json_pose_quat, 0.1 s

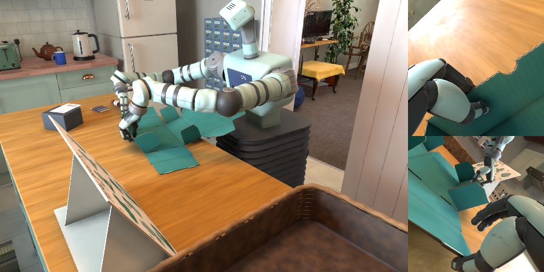R 591 -240 42, 12 41 -90, 25 87 43, 51, tips 12 8 104, 17 71 105, 3 71 105. L 646 51 47, -26 -22 -94, -97 2 26, 0, tips 13 -32 104, 18 -41 105, 3 -41 104. Base. Camera 912 1093 522, -44 -80 -41, -88 48 -1
{"right": {"position": [0.591, -0.240, 0.042], "rotation": [0.032, 0.139, 0.965, 0.219], "gripper": 0.051, "thumb": [0.012, 0.008, 0.104], "index": [0.017, 0.071, 0.105], "middle": [0.003, 0.071, 0.105]}, "left": {"position": [0.646, 0.051, 0.047], "rotation": [0.171, 0.699, -0.695, -0.016], "gripper": 0.000, "thumb": [0.013, -0.032, 0.104], "index": [0.018, -0.041, 0.105], "middle": [0.003, -0.041, 0.104]}, "base": [0.000, 0.000, 0.000]}

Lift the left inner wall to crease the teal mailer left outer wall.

{"right": {"position": [0.585, -0.229, 0.069], "rotation": [0.030, 0.146, 0.967, 0.208], "gripper": 0.048, "thumb": [0.013, 0.010, 0.105]}, "left": {"position": [0.645, 0.051, 0.043], "rotation": [0.170, 0.699, -0.695, -0.016], "thumb": [0.018, -0.068, 0.081], "index": [0.014, -0.014, 0.088], "middle": [0.005, -0.030, 0.097]}}
